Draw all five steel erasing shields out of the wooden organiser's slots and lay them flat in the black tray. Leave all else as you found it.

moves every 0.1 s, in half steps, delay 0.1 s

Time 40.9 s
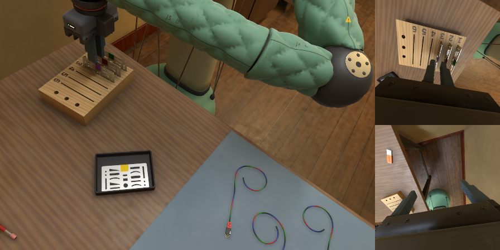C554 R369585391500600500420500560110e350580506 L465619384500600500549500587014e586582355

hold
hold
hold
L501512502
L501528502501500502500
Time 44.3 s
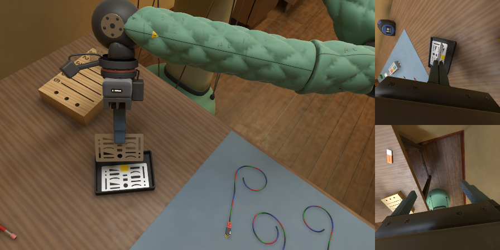C554 R369585391500600500420500560110e350580506 L487624327509580440490560579000e609576358

L509502482492494501500e491500497
hold
hold
hold
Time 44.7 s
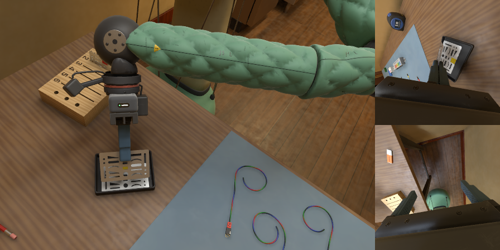C554 R369585391500600500420500560110e350580506 L489625322511577437487564575000e609575358

hold
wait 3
L497496505
hold
hold
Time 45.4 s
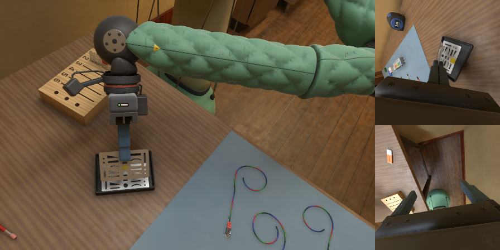C554 R369585391500600500420500560110e350580506 L489625323511577437487564575000e609575358

L501496502
L501498502
L500508500
L499520498
L499524498
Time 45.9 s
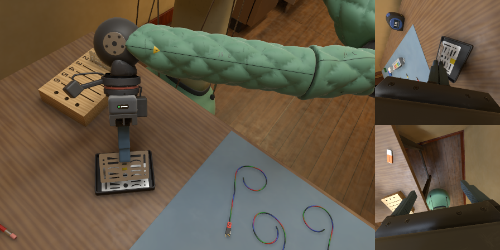C554 R369585391500600500420500560110e350580506 L489628322511576437487564575000e609576359

L499520498
L500512500
L501504502498500501514
hold
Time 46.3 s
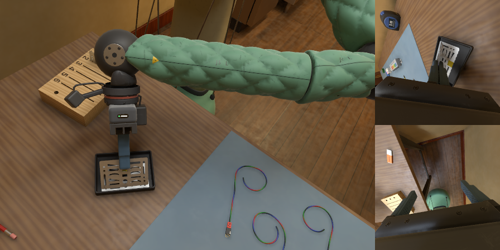C554 R369585391500600500420500560110e350580506 L489632321511576436486565575006e609578359

hold
hold
L499498504
L499506509
L497516516
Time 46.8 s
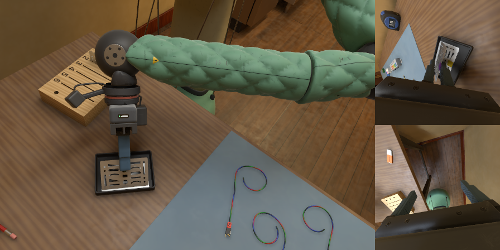C554 R369585391500600500420500560110e350580506 L489632322511576436486565575014e609578359

L496520518
L496518518
L496508520
L497500522
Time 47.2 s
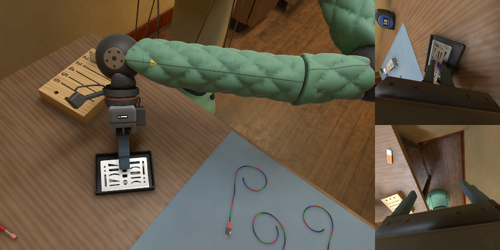C554 R369585391500600500420500560110e350580506 L488637325511576436486565575014e608581360

hold
L500496506
hold
hold
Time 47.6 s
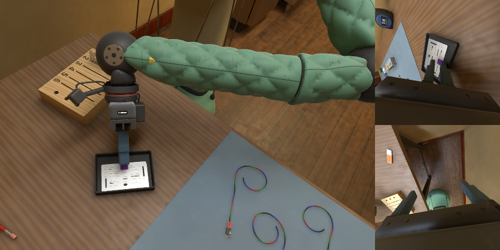C554 R369585391500600500420500560110e350580506 L488637327511576436486565575014e607581360

L499486509
L496474518502500499500
L489464537506504500500
L483458558514512497500
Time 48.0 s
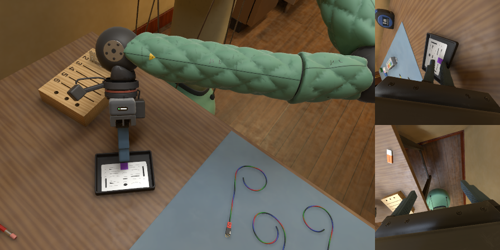C554 R369585391500600500420500560110e350580506 L487634330511577437487564576014e607581359

L474460580524522496500e482488489
L468466595532530494500
L464470602535534492500
L463472605536534494500
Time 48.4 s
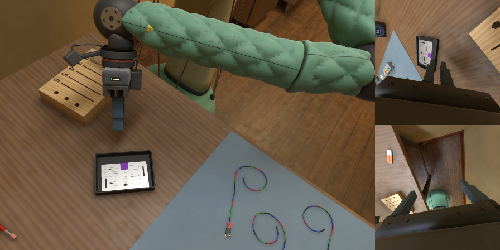C554 R369585391500600500420500560110e350580506 L482626347504587451504548587014e604578358

L464470609538534494500
L466472608538534494500
L465474611538534494500
L466482608538534494500e444514491
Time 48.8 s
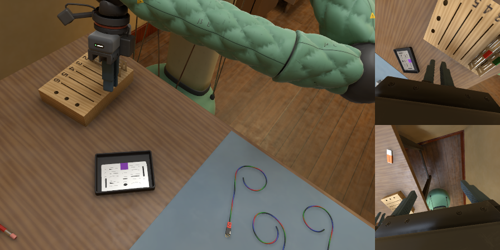C554 R369585391500600500420500560110e350580506 L474620370499597477529522593014e596580356

L472492594532530496500e448512494
L478498573526522496500e460520499
L487500542516512497500e473516501
L496498518
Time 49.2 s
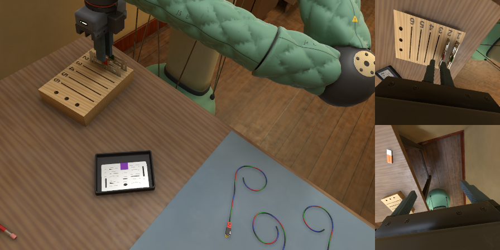C554 R369585391500600500420500560110e350580506 L468619388500600499548501588014e588582355

L500496506503502501500
L501498504
hold
hold
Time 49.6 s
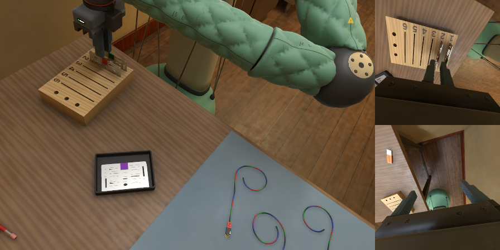C554 R369585392500600500420500560110e350580506 L468619389500600500549500587014e588583355

L499512503
L499528504497500499500
L501536504
L501534504
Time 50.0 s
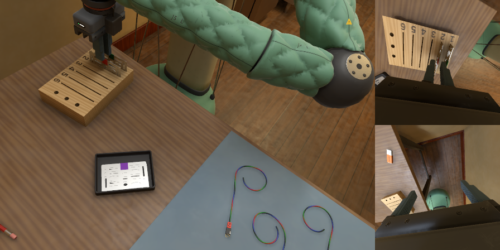C554 R369585391500600500420500560110e350580506 L468624389500600499549500587014e588585356

L501526504
L501512502
hold
L501498502
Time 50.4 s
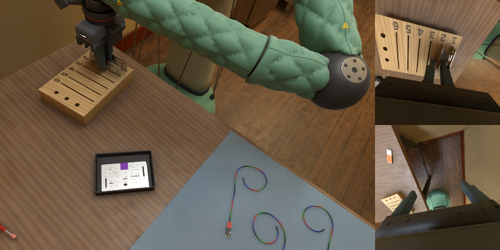C554 R369585391500600500420500560110e350580506 L468629389500600499549500587014e589586357

L501498502500500500486
hold
hold
hold
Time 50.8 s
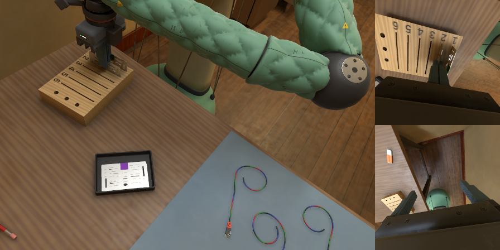C554 R369585391500600500420500560110e350580506 L468629389500600499549500587001e589586357

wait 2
L501484502
L501470502
L501450502
L501436502
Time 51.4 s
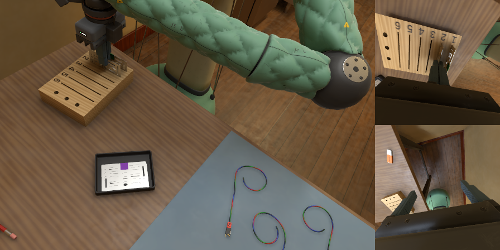C554 R369585391500600500420500560110e350580506 L468625389500600500549500587001e588584356

L504440492498498501500
L506452475492492501500
L516474446484484501500
L524500420476478504500
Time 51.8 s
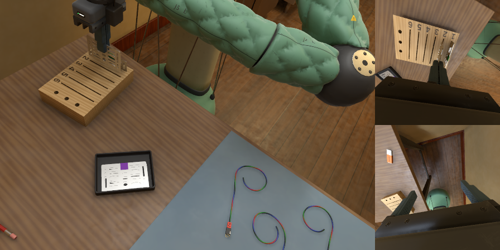C554 R369585391500600500420500560110e350580506 L469614385500600495545505589001e590579354

L529514404470472506500
L533518396468470506500
L533520396468470504500
L532520399468470504500
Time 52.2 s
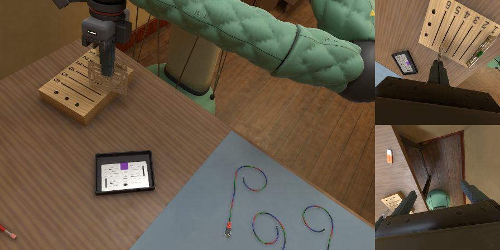C554 R369585391500600500420500560110e350580506 L476617363499597474525526593001e600576356

L531520397466470505500e525494504
L532518399466472505500
L533516396466470505500
L532516405468472506500
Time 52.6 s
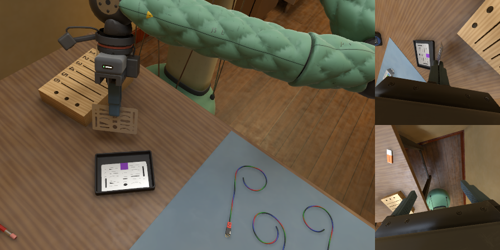C554 R369585391500600500420500560110e350580506 L483622340504587452503548587001e607575357

L527514417472476505500
L522510438478482503500
L512504466486490503500
L505500490494496500500
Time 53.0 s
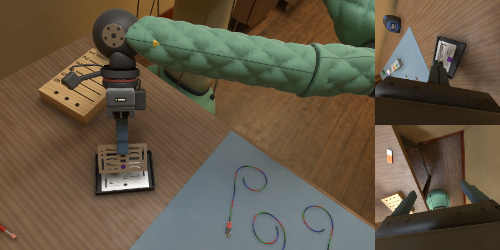C554 R369585391500600500420500560110e350580506 L488625323511578438488563577001e609576358

hold
hold
L499508498498500501500
L500520494
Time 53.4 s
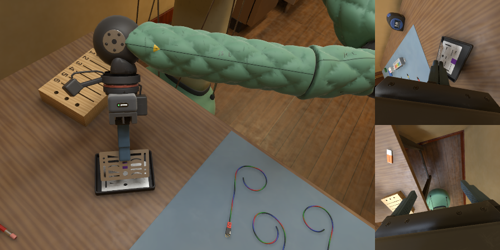C554 R369585391500600500420500560110e350580506 L489626322511577437487564575001e609577359

L501522496
L500518500
L501512502
L501506502501500502514
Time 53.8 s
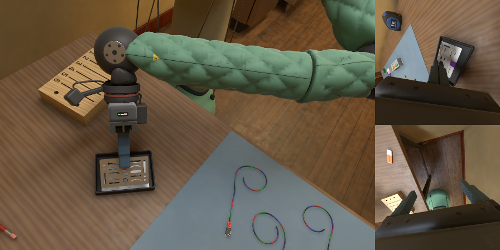C554 R369585391500600500420500560110e350580506 L489631321511576436487565575001e609578359

hold
hold
hold
L499498504
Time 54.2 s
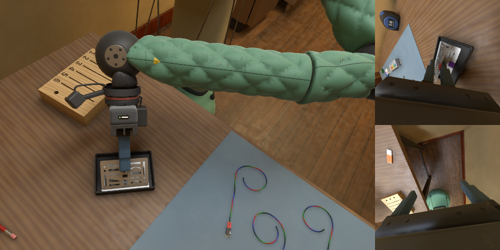C554 R369585391500600500420500560110e350580506 L489632321511577437486564575014e609578359

L499506509e484504497
L497514516
L496518518
L496520520
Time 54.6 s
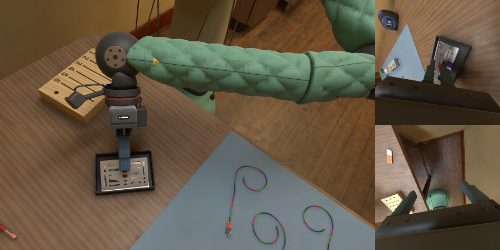C554 R369585391500600500420500560110e350580506 L489634323511577437486564575014e608579360

L496510520
L496500520
L498496513
hold
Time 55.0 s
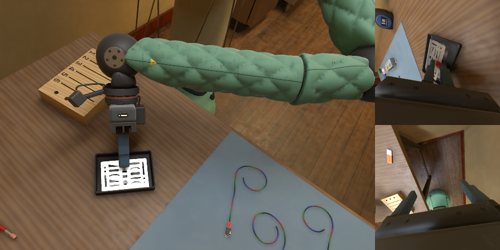C554 R369585391500600500420500560110e350580506 L488637327511577437486564575014e608581360

hold
hold
L499484511
L497472522
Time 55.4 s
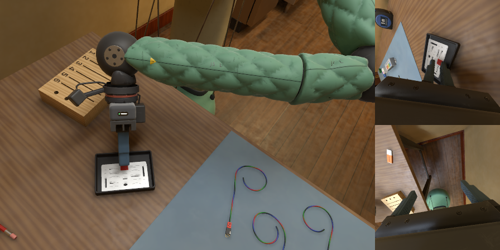C554 R369585391500600500420500560110e350580506 L488637327511577437486564575014e608581360

L491462543506506498500
L484458566514514497500
L477462590523522494500
L472468606532530494500e478496490
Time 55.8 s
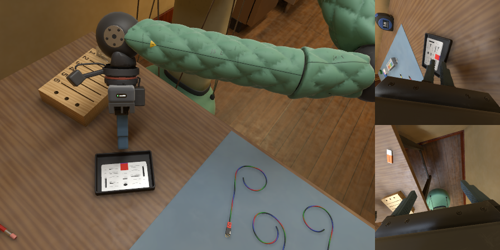C554 R369585391500600500420500560110e350580506 L485629338507581442493559581014e607579359

L470472613535532492500e473496488
L471474615535534492500e467500490
L469472616536534494500
L469472618538534494500
